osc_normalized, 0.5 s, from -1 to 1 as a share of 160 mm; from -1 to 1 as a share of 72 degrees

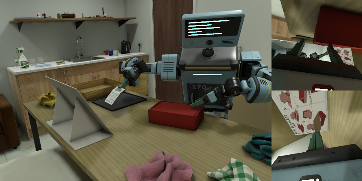R 522 -441 176, 85 -29 -44, -40 20 -90, 0. L 454 -44 85, -12 -86 -50, 98 -17 6, 72. Base. Camera 1561 56 475, -90 -35 -27, -35 93 -6

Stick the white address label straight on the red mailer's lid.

[0.120, 0.766, 0.011, 0.023, 0.040, 0.161, 1.00, 0.263, -0.002, 0.211, 0.058, 0.001, 0.006, 0.64, 0.000, 0.000, 0.000]
